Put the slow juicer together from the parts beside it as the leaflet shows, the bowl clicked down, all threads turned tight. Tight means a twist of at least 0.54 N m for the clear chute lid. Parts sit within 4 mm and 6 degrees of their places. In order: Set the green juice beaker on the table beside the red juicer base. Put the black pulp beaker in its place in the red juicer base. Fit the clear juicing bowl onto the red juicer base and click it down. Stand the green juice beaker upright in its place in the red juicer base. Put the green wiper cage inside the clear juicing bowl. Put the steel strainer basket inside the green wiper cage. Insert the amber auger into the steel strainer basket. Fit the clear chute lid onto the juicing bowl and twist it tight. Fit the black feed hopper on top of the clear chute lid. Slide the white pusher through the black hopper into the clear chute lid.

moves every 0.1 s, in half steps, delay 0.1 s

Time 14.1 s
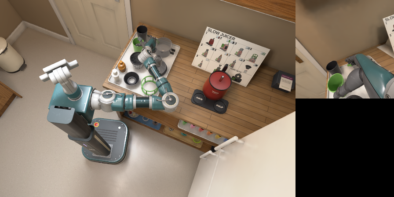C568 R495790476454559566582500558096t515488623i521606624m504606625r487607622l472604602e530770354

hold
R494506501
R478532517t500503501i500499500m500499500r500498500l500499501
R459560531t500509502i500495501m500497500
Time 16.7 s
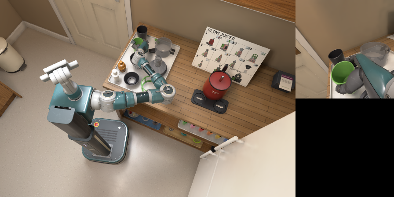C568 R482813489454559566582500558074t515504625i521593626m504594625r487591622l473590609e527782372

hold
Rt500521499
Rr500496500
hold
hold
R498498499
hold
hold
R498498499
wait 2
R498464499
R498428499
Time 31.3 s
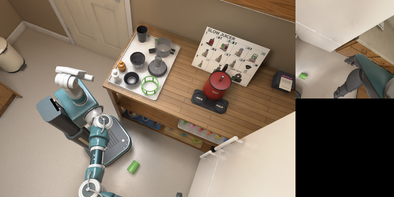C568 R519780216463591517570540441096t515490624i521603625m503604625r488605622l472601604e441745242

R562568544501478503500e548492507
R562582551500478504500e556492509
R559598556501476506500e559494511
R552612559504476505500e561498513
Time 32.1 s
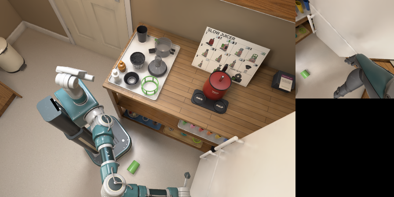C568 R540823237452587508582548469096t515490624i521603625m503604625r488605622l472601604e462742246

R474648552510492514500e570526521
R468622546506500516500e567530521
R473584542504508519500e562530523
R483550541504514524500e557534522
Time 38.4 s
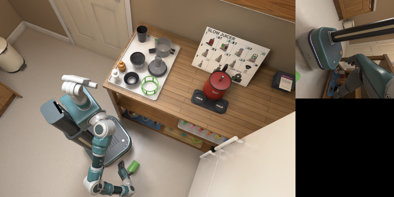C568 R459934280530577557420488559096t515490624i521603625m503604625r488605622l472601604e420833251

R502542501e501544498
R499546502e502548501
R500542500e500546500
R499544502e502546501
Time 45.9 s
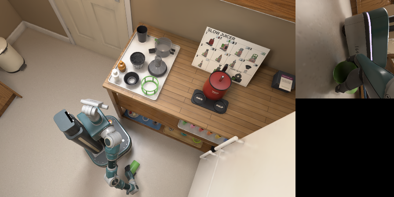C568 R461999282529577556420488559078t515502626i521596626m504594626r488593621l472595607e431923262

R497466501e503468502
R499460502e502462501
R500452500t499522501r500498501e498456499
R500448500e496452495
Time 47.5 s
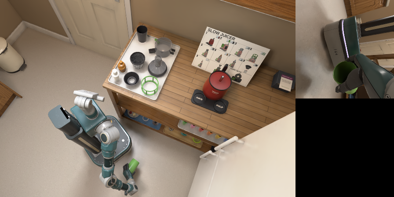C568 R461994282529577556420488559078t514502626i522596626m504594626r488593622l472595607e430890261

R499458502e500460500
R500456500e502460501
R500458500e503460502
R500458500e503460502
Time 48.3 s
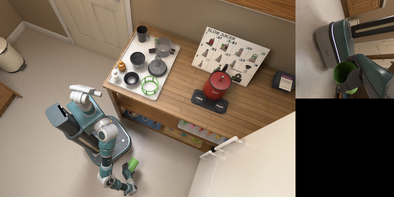C568 R461977282529577556420488559078t514502626i522596626m504594626r488593622l472595607e430873261

R500458500e502462501
R500462500e504464505
R499458502e502462504
R501454503e502458501
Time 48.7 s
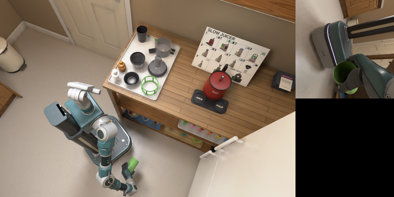C568 R461968282529577556420488559078t514502626i522596626m504594626r488593622l472595607e430865261

R501456503e502458501
R500460500e505462503
R500458500e505462503
R500454500e502456501
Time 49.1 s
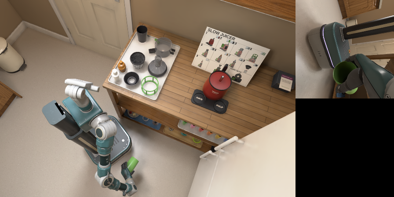C568 R461958282529577556420487559078t514502626i522596626m504594626r488593622l472595607e430854261

R501454503e502456501
R501454503e502456501
R501454503e503458502
R500454500e502456501
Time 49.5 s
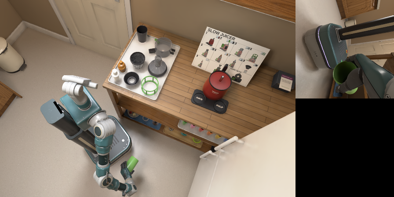C568 R461949282529577556420488559078t514502626i522596626m504594626r488593622l472595607e430844261

R500458500e503460502
R500458500e503460502
R499456502e503460502
R499458502t500520501r500497501e505460503
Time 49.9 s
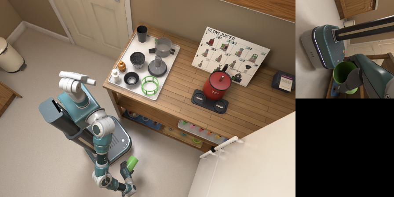C568 R461940282529577556420488559078t514502626i522596626m504594626r488593622l472595607e430836261

R501462503e508464505
R502468501e511470509
R502476501e507478507
R499484502e505486503
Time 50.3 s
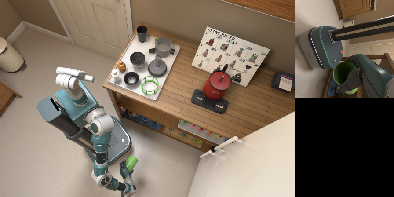C568 R461934282529577556420488559078t514502626i522595626m504594626r488592622l472595607e431829262

R501490503e502492501
Re502496501
hold
R499498502
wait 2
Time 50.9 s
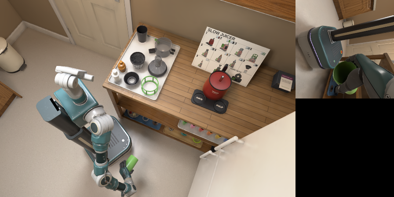C568 R461933282529577556420488559078t514502626i522595626m504594626r488592622l472595607e431828262

R527488510504494486500
R553480517507486474500t501521501i500487501m499492500
R567474521508480465500
R564474522508480465500
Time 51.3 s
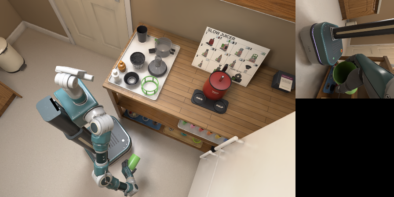C568 R470929285536570562414498552077t515502626i521594626m504594626r488592622l472595607e433827261

R564474522508482465500
R563474524507482467500
R562470523507482467500
R560468521508482465500
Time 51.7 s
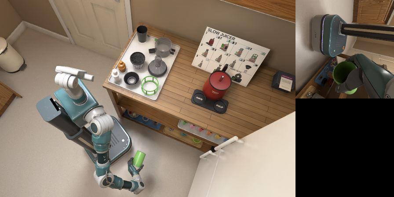C568 R483923289542557571410517540076t515503626i521594626m504594626r488592622l472595607e435827261

R558468520508482465500
R559468523508482465500
R557466522507482467500
R557464522507482467500
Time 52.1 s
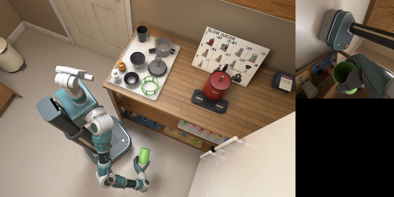C568 R494917293545543578412535531076t515503626i521594626m504594626r488592622l472595607e438827261

R555462521505482465500
R555462521505482465500t499521501i500489502
R554460520505484465500
R554458520505484465500
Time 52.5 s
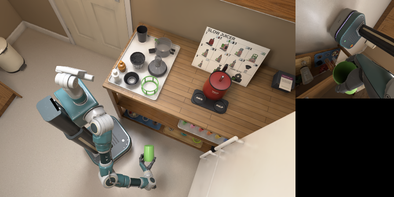C568 R506909298543529585419555522077t515503626i521595626m504594626r488592622l472595607e441827261

R551458521505482465500
R551458521504482464500
R549456519504484464500
R548454518504484464500
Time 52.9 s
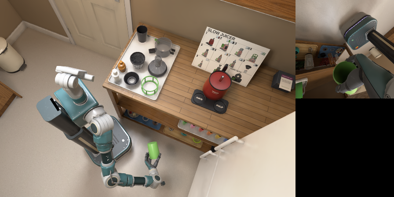C568 R516900302538516591433573514078t514503626i521596626m504594626r487592622l472595607e444827261

R546454517504482464500
R546454517504482464500
R546452517504484464500
R543450518502484463500
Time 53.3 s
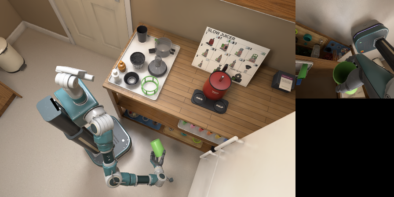C568 R526890305529505596453588509078t514503626i521596626m504594626r487592622l472595607e448826261

R541450517501484465500e523492498
R541450517501484465500
R541450514501484465500
R538450515499484464500
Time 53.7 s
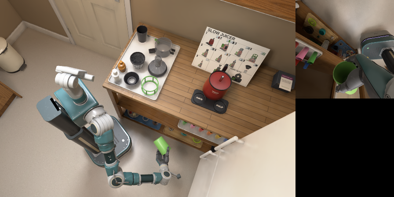C568 R534880309518499598476597506077t514503626i521596626m504594626r487592622l472595607e452825261

R536448514499484464500
R536446514500484462500
R535446513499484464500
R535446513499486464500
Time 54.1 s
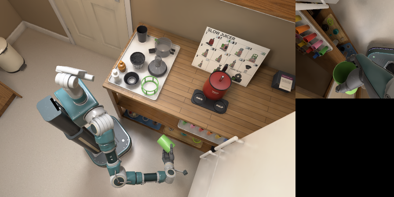C568 R542867312503496600505600504077t514503626i521596626m504594626r487592622l472595607e457824261

R533446511499486464500
R531448510498486466500
R530448509498486466500
R527450510497488467500
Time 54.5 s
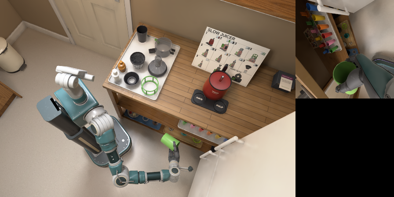C568 R549857314492498600529596504077t514503626i521596626m503594626r487592622l472595607e461823262

R523452508497488467500
R523452508497488467500
R522452507496488469500
R519454507495490471500
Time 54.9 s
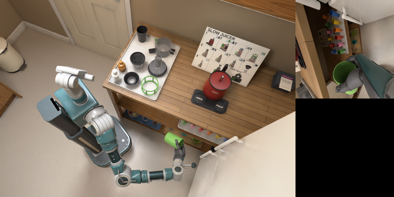C568 R553848315485503599548588505077t514503626i521596626m503594626r487593622l472595607e464823262

R520454506496490469500
R520454506496490469500
R518452505495490471500
R517452506493490470500
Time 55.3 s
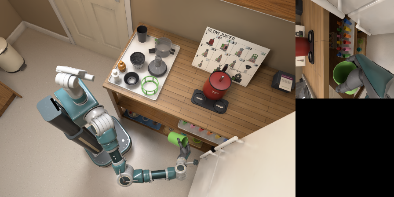C568 R557839316479510597565575506077t514503626i521596626m503594626r487593622l472595607e467822262

R517454504494490468500
R517454504494490468500
R517452504493490470500
R515452502493490470500e519484496
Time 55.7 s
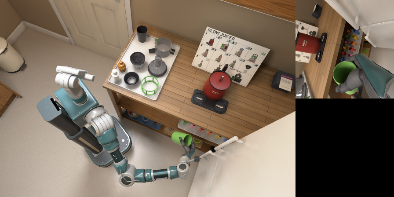C568 R561830316475520595580559508077t514503626i521596626m503594626r487592622l472595607e470820263

R513454501493490470500
R513454501493492470500
R513452501493492470500
R513452501492492469500
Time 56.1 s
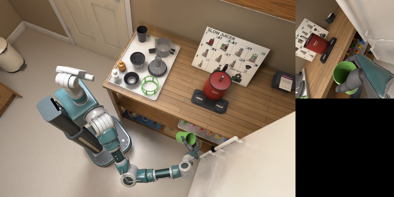C568 R565821316475531592590541511077t514503626i521596626m503594626r487592622l472595607e473817262

R512454500492492469500
R509454501490494470500
R510454499490494470500
R510452499490494470500
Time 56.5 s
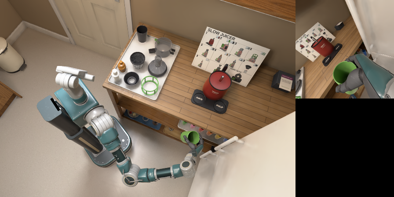C568 R568811316479543588597519514077t514502626i521596626m503594626r487592622l472595607e476815262

R508456498492494471500
R507460500493494474500i500486502m501492501
R504474500495496482500
R500486500496498491500
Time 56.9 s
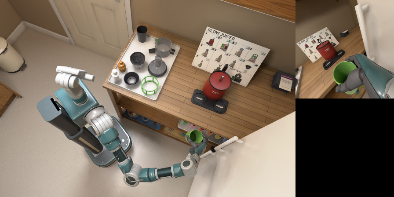C568 R570804316484552584598502518078t514502626i521596626m504594627r487592622l472595607e479813263

R498494499
R497496501501500498500
hold
hold
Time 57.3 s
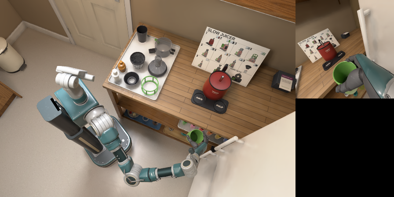C568 R571804316485552584598501518078t514502626i521596626m504594627r487592622l472595607e479813263

hold
hold
R496498500
R494498501
R494498501
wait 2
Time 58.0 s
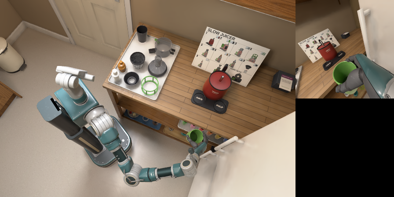C568 R570804316485552584598501518078t514502626i521596626m504594627r487592622l472595607e479814263

R508498540496510500500
R517498582490522501500
R522496604490530501500
R522496604490530501500
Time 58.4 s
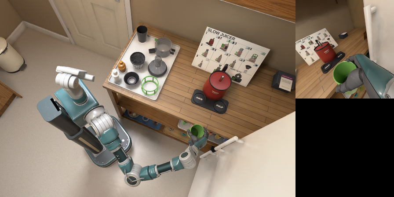C568 R573804326492555583600502508078t514502626i521596626m504594627r487592622l472595607e479813263

R523496602490530501500
R524496603490530501500t501521501m499492500
R522498599491528499500
R520498591491528499500
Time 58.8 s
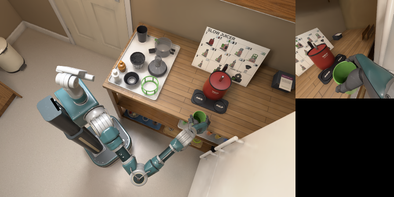C568 R580804349510562578599503485077t514502626i521596626m504594627r487592622l472595607e490802264

R521498587491528499500
R521496589493526500500
R520498588493524500500
R518500583496520500500
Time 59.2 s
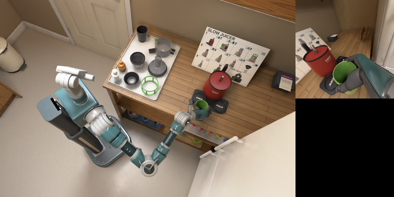C568 R584804365521565572595503469077t514502626i521596626m504594627r487592622l472595607e500802274

R517502575496516500500
R514506568498514499500
R514508561498512499500
R512510552500508500500
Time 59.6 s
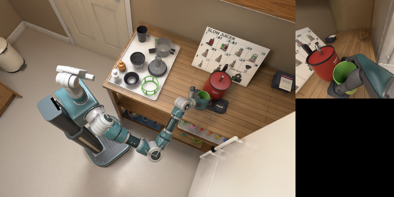C568 R589806382530567567591501458077t514502626i521596626m504594627r487592622l472595607e509811298

R509506539500506500500
R504502524
R501498510
hold
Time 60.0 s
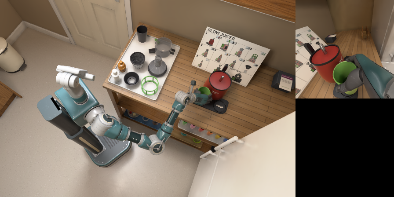C568 R591807387532568567589502455077t514502626i521596626m504594627r487592622l472595607e510812304

hold
R498494515500500496500
R499492528502500494500
R499494523
R499496509
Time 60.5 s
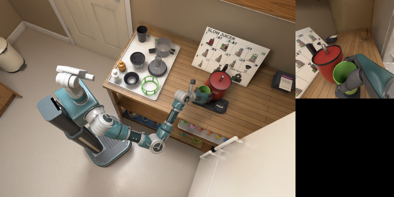C568 R591806391533566567590500456077t514502626i521596626m504594627r487592622l472595607e511812308

hold
hold
hold
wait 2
R494504494
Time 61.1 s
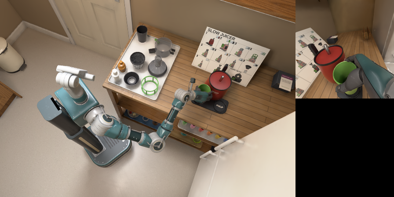C568 R591806391534566567589500455077t514502626i521596626m504594627r487592622l472595607e511812308

R494512491
R495518492
R497520498
R497522498
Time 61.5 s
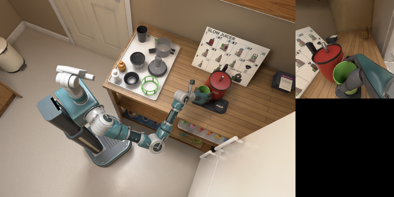C568 R591810390534566567590500455077t514502626i521596626m504594627r487592622l472595607e509814306

R497520501
R497512501
hold
hold
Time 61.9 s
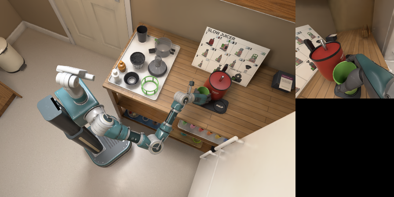C568 R591813390534566567590500455078t515502626i521596626m504594627r487592622l472595607e508815305

hold
Rt500511501i500493501m500496500r500499500
Rt499500500i500499500m500500501r500501500
Rt500499500i500501500m500501500l500501500
Rt500499500i500501500m500502500r500502500l500502499
Ri500501500r500502500l500502499
Rt500499500i500501500m500503500r500503500l500503498
Rt499499500i500502500m500503500r500503500l500504498
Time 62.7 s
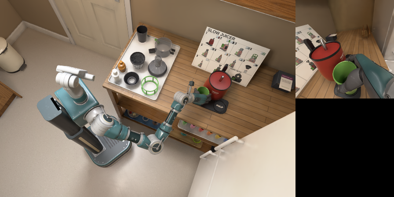C568 R591813390534566567590500455086t515498626i522600626m504597627r487595622l473596607e508815305

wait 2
Ri499497501
hold
Rt500503501i499496501
hold
Rt500504501i500496501
Ri500496501
R495486492t500504501
